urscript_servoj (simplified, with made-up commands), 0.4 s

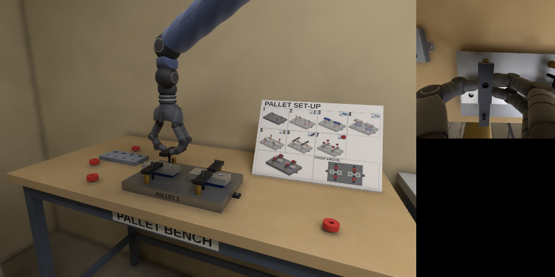R joints 99 49 -124 113 -62 -6 -100, 661 -319 950, 0 0 -100, -32 -95 0, 22, tips 0 -23 158, 15 21 160, -15 22 160. Torso joints 872. Base. Camera -187 -543 1239, 96 10 -26, 10 -99 1
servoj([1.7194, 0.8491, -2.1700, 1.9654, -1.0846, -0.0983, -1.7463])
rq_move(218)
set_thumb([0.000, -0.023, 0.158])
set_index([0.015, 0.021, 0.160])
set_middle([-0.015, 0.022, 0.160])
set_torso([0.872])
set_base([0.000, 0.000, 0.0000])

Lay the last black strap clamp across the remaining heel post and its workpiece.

servoj([1.7034, 0.8454, -2.1709, 1.9566, -1.0742, -0.1085, -1.7490])
rq_move(243)
set_thumb([0.000, -0.010, 0.151])
set_index([0.015, 0.011, 0.155])
set_middle([-0.015, 0.011, 0.155])
